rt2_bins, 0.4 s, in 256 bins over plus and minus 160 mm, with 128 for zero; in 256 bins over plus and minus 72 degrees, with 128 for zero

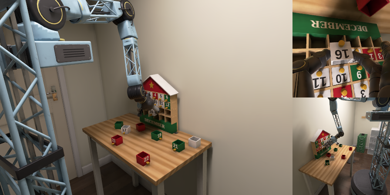R 701 -20 153, 74 13 -66, -3 99 16, 46, tips 0 -36 176, 30 99 175, 0 33 178, -30 94 177. Camera -294 -697 562, 78 57 -25, 57 -82 -7

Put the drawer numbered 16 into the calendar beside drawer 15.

0 136 129 131 129 135 121 203 128 128 128 128 128 128 128 128 128 128 128 128
